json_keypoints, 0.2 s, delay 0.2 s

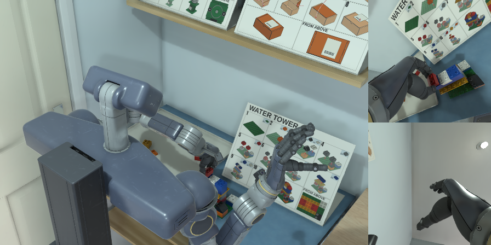R 294 -415 530, 53 -74 42, -13 41 90, 96, tips 15 -12 123, 21 106 124, 4 106 125, -13 107 122, -28 104 102. L 432 3 133, -1 8 -100, -100 -4 1, 25, tips 14 -26 124, 23 -66 125, 6 -67 125, -10 -43 56, -22 -42 51. Base. Camera -584 -744 1229, 62 53 -58, 65 -76 1
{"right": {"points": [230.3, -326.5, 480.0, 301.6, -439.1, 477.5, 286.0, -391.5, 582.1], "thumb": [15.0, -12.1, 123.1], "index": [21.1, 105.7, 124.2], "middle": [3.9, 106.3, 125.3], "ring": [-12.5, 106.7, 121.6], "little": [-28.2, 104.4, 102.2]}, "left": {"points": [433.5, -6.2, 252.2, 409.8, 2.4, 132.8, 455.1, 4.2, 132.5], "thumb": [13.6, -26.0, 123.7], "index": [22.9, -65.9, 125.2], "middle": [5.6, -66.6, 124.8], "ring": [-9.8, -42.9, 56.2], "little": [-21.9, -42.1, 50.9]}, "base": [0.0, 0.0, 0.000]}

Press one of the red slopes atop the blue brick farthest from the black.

{"right": {"points": [230.4, -326.5, 479.6, 301.7, -439.1, 477.3, 286.1, -391.4, 581.9], "thumb": [14.9, -12.0, 123.1], "index": [21.1, 105.6, 124.3], "ring": [-12.6, 106.7, 121.6]}, "left": {"points": [434.0, -6.0, 246.6, 417.9, 3.1, 127.1, 447.9, 4.0, 126.9], "thumb": [18.5, -61.7, 108.8], "index": [20.8, -46.8, 118.5], "middle": [5.0, -49.2, 116.9], "ring": [-9.9, -43.1, 56.1], "little": [-21.5, -42.1, 50.8]}, "base": [0.1, 0.1, 0.000]}
